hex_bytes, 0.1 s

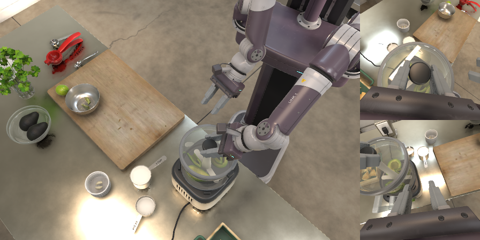R 96 898 555, -52 75 -42, -62 1 79, 39. L 81 882 403, -65 73 19, 29 1 96, 45. Base. Camera 1189, 0 87 49, 100 1 0

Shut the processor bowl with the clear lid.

7EB7FC7FB7FC7EA79D9597F0802812800800800A1A800800800
